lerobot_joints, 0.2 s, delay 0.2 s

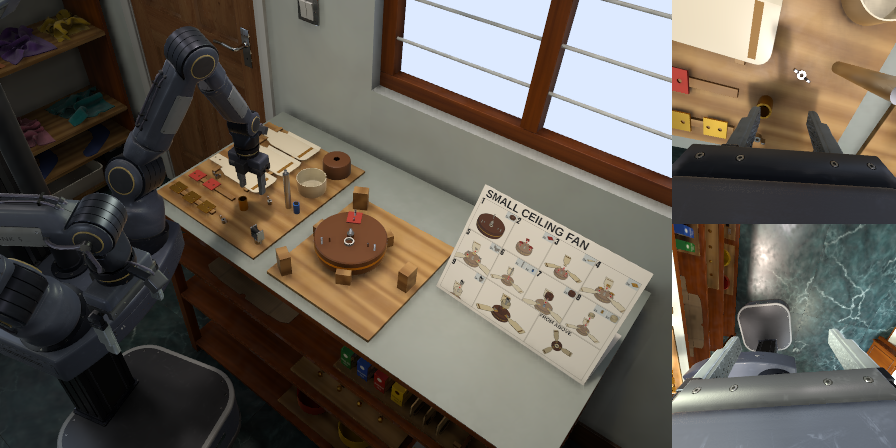R joints -4 7 15 90 -21 90 20, 395 -206 400, 0 0 -100, 0 -100 0, 110. L joints 6 25 -65 123 30 31 -7, 206 477 97, 0 -1 -100, 99 -13 0, 58. Torso joints 576. Base. Camera 948 -627 1201, -29 66 -69, 92 39 -1
{"right_j1.pos": -3.9, "right_j2.pos": 6.9, "right_j3.pos": 14.9, "right_j4.pos": 90.1, "right_j5.pos": -20.6, "right_j6.pos": 90.0, "right_j7.pos": 20.1, "right_grip.pos": 100, "left_j1.pos": 6.0, "left_j2.pos": 24.9, "left_j3.pos": -65.5, "left_j4.pos": 122.8, "left_j5.pos": 30.0, "left_j6.pos": 30.7, "left_j7.pos": -6.8, "left_grip.pos": 53, "t1.pos": 576.2, "forward.pos": 0.0, "left.pos": 0.0, "turn_left.pos": 0.0}

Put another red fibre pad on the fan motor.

{"right_j1.pos": -3.9, "right_j2.pos": 6.9, "right_j3.pos": 14.8, "right_j4.pos": 90.2, "right_j5.pos": -20.7, "right_j6.pos": 89.9, "right_j7.pos": 20.1, "right_grip.pos": 100, "left_j1.pos": 34.7, "left_j2.pos": 19.0, "left_j3.pos": -54.9, "left_j4.pos": 125.1, "left_j5.pos": 32.7, "left_j6.pos": 27.2, "left_j7.pos": -36.8, "left_grip.pos": 53, "t1.pos": 576.9, "forward.pos": -0.1, "left.pos": 0.0, "turn_left.pos": 0.0}
